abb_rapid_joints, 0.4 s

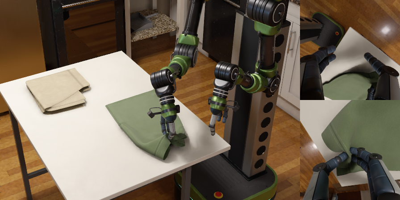R joints -40 31 77 -153 74 -38, 526 222 65, 0 5 -100, -19 -98 -5, 3, tips 0 -14 143, 12 7 145, -12 6 146. L joints 14 -18 144 -10 -93 -166, 339 299 93, -8 -5 -100, 86 50 -10, 70, tips 0 44 146, 12 -43 146, -12 -43 147. Torso joints 579. Base. Camera 1371 1534 1287, -41 -72 -56, -87 50 0
T_ROB_R: MoveAbsJ [-40.0,30.8,76.9,-153.3,73.7,-38.3], vmax, fine, tool0;
T_ROB_R: g_MoveTo 3.3;
T_ROB_R: Set_thumb [0.0,-14.1,143.0];
T_ROB_R: Set_index [11.5,6.7,145.0];
T_ROB_R: Set_middle [-11.5,5.9,145.6];
T_ROB_L: MoveAbsJ [13.6,-17.7,143.7,-9.5,-92.5,-166.5], vmax, fine, tool0;
T_ROB_L: g_MoveTo 69.9;
T_ROB_L: Set_thumb [0.0,44.4,145.5];
T_ROB_L: Set_index [11.5,-42.5,146.4];
T_ROB_L: Set_middle [-11.5,-42.8,146.7];
Set_torso [578.7];
Set_base [0.0,0.0,0.0];

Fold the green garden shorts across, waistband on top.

T_ROB_R: MoveAbsJ [-36.9,28.8,86.9,-149.5,79.3,-37.1], vmax, fine, tool0;
T_ROB_R: g_MoveTo 0.0;
T_ROB_R: Set_thumb [0.0,8.8,130.7];
T_ROB_R: Set_index [11.5,-11.7,135.5];
T_ROB_R: Set_middle [-11.5,-14.8,134.7];
T_ROB_L: g_MoveTo 69.7;
T_ROB_L: Set_thumb [0.0,43.7,145.5];
T_ROB_L: Set_index [11.5,-42.8,146.4];
T_ROB_L: Set_middle [-11.5,-43.1,146.7];
Set_base [-0.1,-0.1,0.0];
